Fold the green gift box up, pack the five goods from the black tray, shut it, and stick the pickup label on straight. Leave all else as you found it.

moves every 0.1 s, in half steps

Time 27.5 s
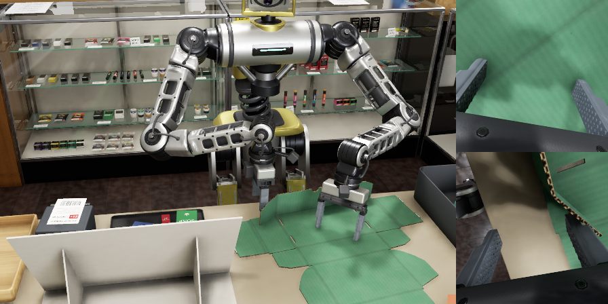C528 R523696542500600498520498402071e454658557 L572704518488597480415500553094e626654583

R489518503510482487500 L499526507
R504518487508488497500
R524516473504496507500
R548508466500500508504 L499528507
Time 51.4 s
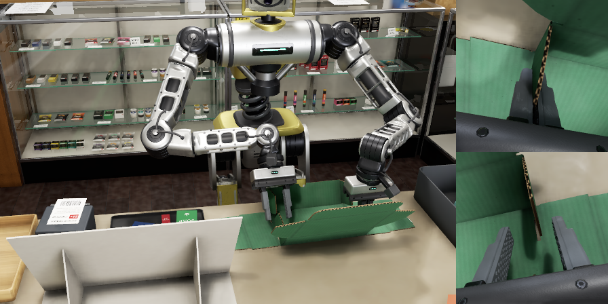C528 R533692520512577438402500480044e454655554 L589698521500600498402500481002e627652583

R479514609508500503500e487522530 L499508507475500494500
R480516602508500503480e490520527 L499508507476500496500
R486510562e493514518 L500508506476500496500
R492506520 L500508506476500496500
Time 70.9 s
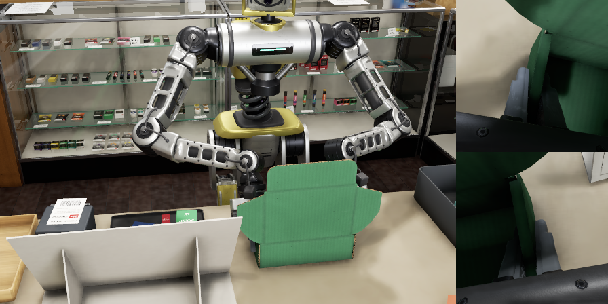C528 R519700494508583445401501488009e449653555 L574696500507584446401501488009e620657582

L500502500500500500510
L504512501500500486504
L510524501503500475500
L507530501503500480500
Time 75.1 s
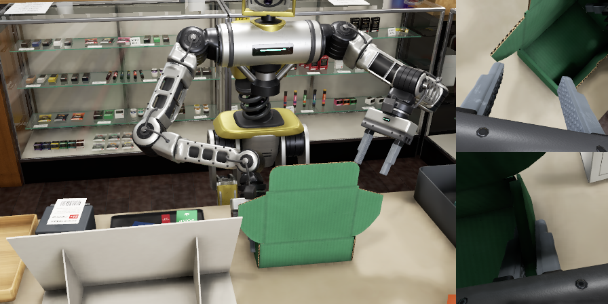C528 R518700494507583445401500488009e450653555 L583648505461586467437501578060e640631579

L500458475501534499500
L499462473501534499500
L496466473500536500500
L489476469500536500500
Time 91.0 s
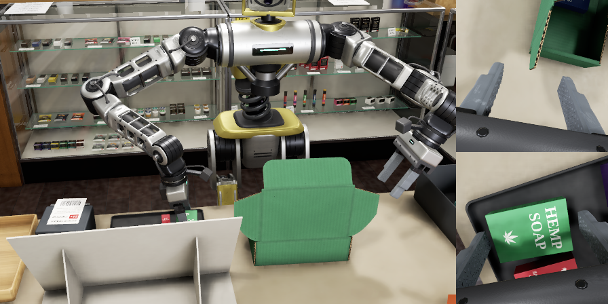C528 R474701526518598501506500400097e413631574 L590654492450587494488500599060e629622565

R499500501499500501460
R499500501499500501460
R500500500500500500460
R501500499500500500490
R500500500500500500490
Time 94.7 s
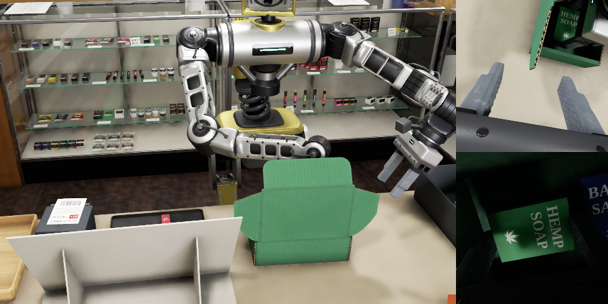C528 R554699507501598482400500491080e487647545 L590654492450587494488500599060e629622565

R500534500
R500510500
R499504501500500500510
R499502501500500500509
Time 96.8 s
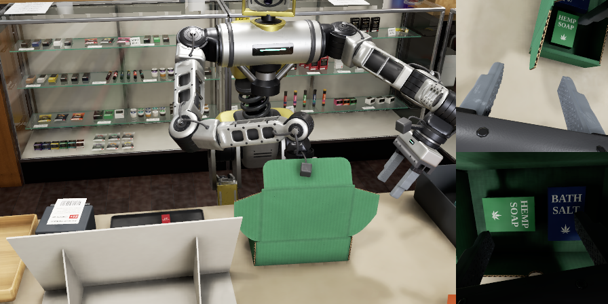C528 R543680506506598483405500469089e476642541 L590654492450587494488500599060e629622565

R435500494500462500500e426492500
R434502496501464501500
R434500496501464501500
R435498494500462500500
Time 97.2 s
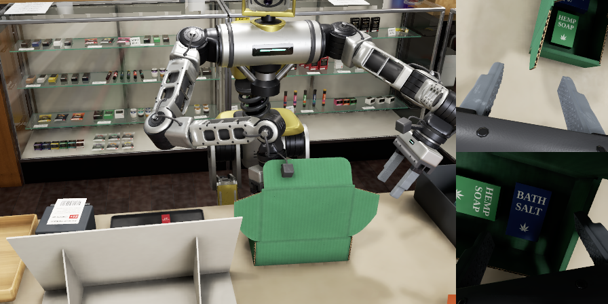C528 R528680505510598485418500443089e460641542 L590654492450587494488500599060e629622565

R435500494500462500500
R434500496500462500500
R434500496500462500500
R434500496500464500500
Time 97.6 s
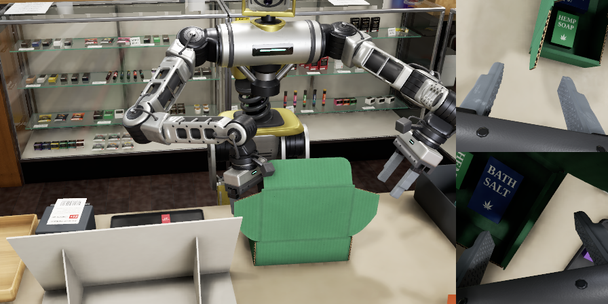C528 R514680504514598488438500422089e446639546 L590654492450587494488500599060e629622565

R432502494501464501500
R434504493501462501500
R435508494500462500470
R435512494500462500500
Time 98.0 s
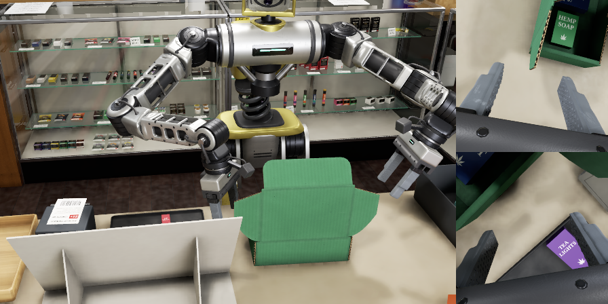C528 R499682502517598493462500407065e435636551 L590654492450587494488500599060e629622565

R435516492500462500500
R436518490500462500500
R436520490500462500500
R436520490500462500500
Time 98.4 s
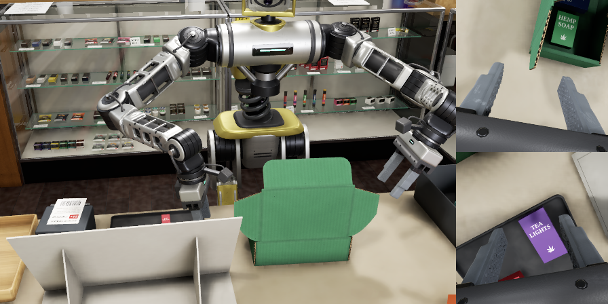C528 R485686500518598498491500400059e429634555 L590654492450587494488500599060e629622565

R436520490500464500500
R436520490499464501500
R441518492499464501500
R465512496500478500500
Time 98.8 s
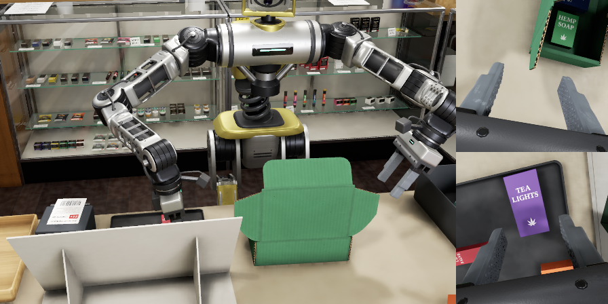C528 R472690498518598503517500401059e425632558 L590654492450587494488500599060e629622565

R487504499
hold
hold
R527520504
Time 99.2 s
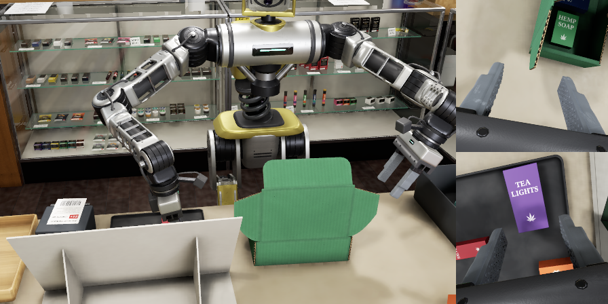C528 R472690498518598503517500401059e425632558 L590654492450587494488500599060e629622565

R550540510
R537552508e518518493
R511552503
R500538500
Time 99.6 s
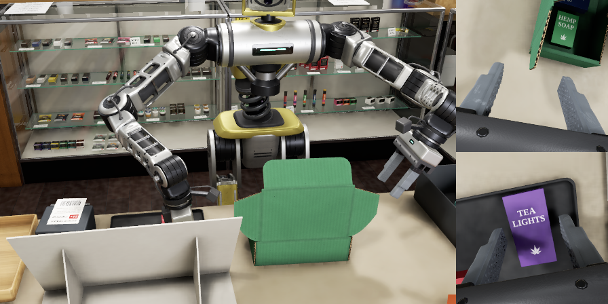C528 R478701499518598503517500402059e429636557 L590654492450587494488500599060e629622565

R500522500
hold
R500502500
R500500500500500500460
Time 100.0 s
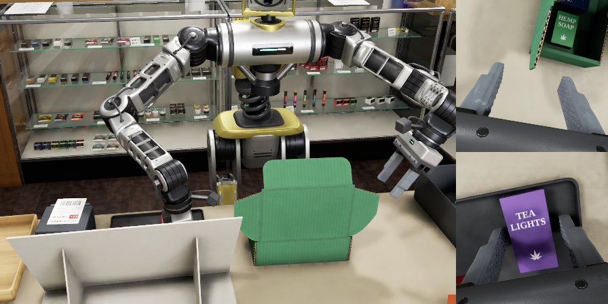C528 R478703499518598503517500402059e429637557 L590654492450587494488500599060e629622565

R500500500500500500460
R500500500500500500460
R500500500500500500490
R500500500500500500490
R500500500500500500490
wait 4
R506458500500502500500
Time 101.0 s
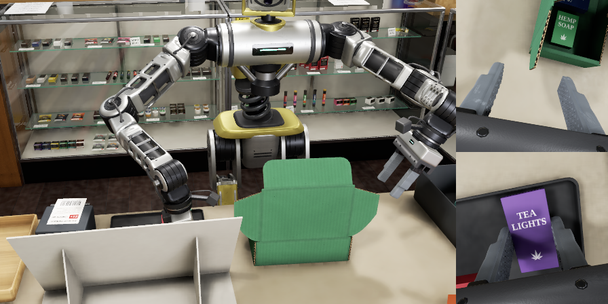C528 R478703499518598503517500401041e429637557 L590654492450587494488500599060e629622565

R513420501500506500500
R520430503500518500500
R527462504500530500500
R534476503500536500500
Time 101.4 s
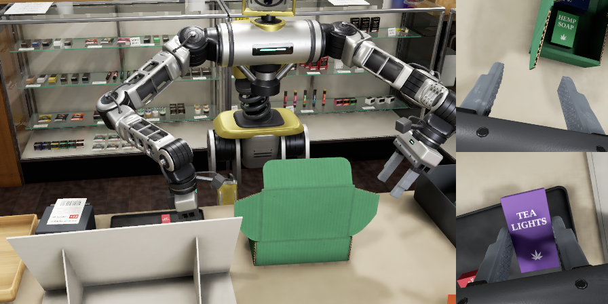C528 R482690500518598500504499400042e428634557 L590654492450587494488500599060e629622565

R538478504500536500500
R538478504500536500490
R537480506501536499490
R537480506501536499490
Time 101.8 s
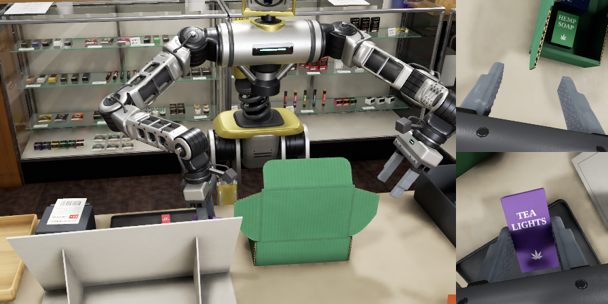C528 R490685501517598495476500403041e430635555 L590654492450587494488500599060e629622565

R540480506500536500500
R538482504500536500500
R540484503500538500500
R540486503500538500500e524500482
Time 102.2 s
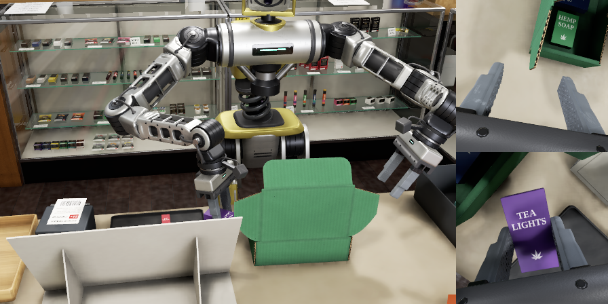C528 R499681502515598491450500413041e435636552 L590654492450587494488500599060e629622565

R541490504500536500500
R541494504500536500500
R541496504500536500500
R542498503500536500500
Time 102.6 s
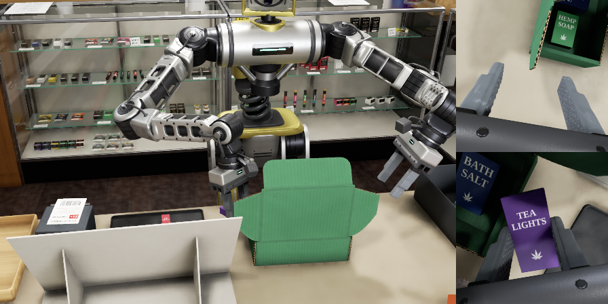C528 R508679503512598487428500431041e441637548 L590654492450587494488500599060e629622565

R542500503500536500500
R542500503500538500500
R542500503500538500500
R542500503500536500500
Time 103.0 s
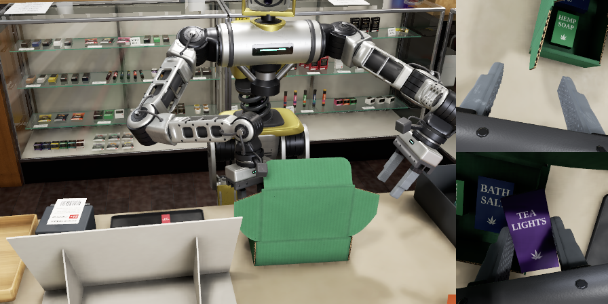C528 R517679504508598484411500454041e450640545 L590654492450587494488500599060e629622565

R541500504500536500500
R541500504500536500500
R542504503499534499500
R540520503499530499500
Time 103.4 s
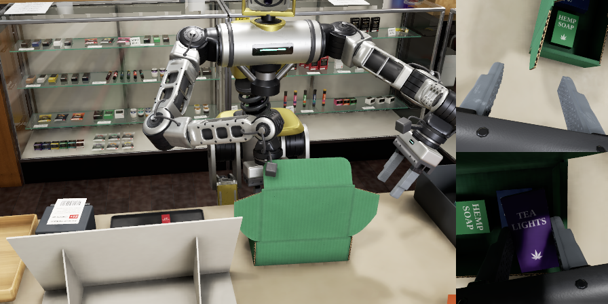C528 R527680505503598482402500479041e461642543 L590654492450587494488500599060e629622565

R535540504500524500500
R525570503500514500500
R513588501
R504566501
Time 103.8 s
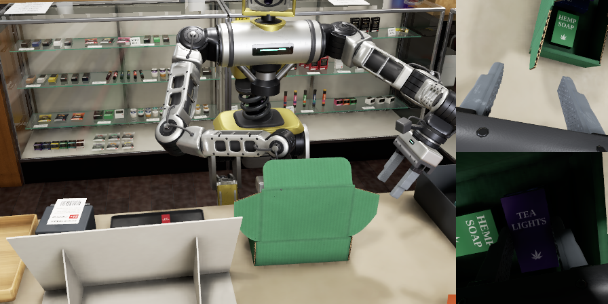C528 R532694505501598482400500491041e467648545 L590654492450587494488500599060e629622565

R500532500
hold
R500502500500500500510
hold
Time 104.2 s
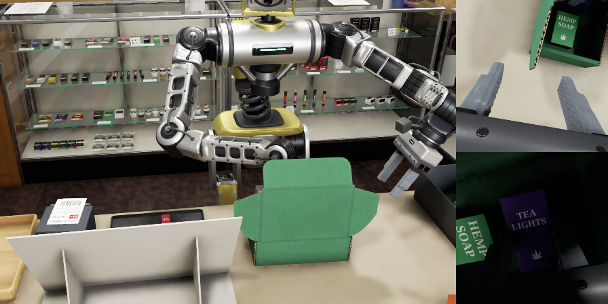C528 R532698505501598482400500491051e467649547 L590654492450587494488500599060e629622565

hold
hold
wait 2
R499456499e494480486
R493416499e489466477
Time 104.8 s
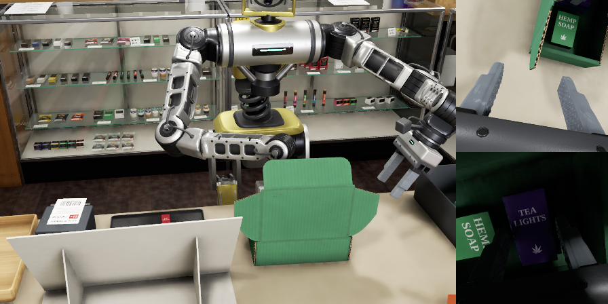C528 R532691505502598482400500491051e466648545 L590654492450587494488500599060e629622565

R466416497
R436440496
R414468490500498500500
R404490489
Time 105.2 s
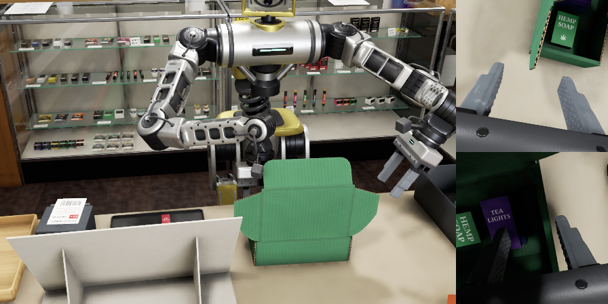C528 R517680504502598482400500490051e456643545 L590654492450587494488500599060e629622565

R400502490503498500500
R400504490
R398508492
R400510490500498500516
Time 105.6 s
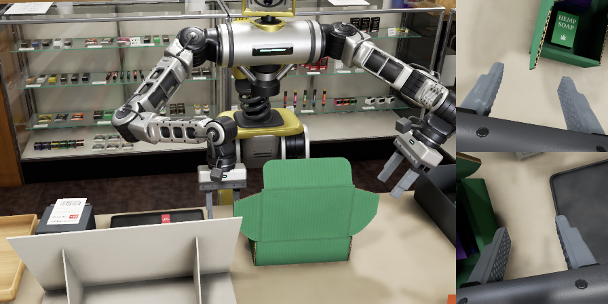C528 R495682501502598483401500489051e438641552 L590654492450587494488500599060e629622565

R400514490e434478541
R401518492e439476541
R401518492e446480543
R400518490e452478540
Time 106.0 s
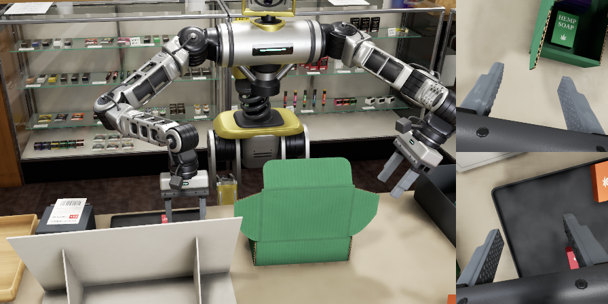C528 R473685499502598483401500489067e425636561 L590654492450587494488500599060e629622565

R401518489499498501500
R401518492
R401516492500498500500
R407516492
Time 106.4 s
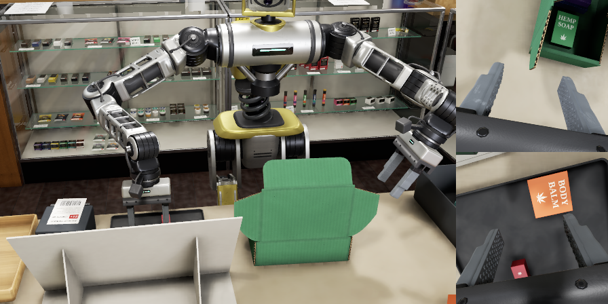C528 R451689497502598482401500487067e416631569 L590654492450587494488500599060e629622565

R443510494
R482504499
hold
hold
hold
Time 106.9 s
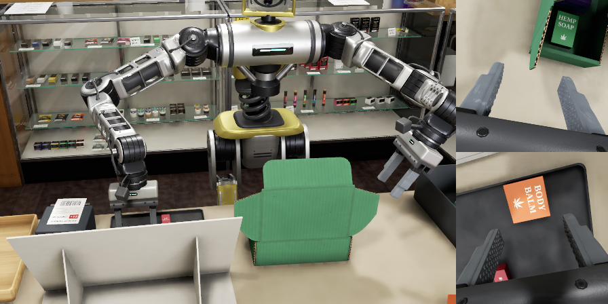C528 R446690496502598482401500487067e414630571 L590654492450587494488500599060e629622565

hold
R504520473
R507540450
R507550462
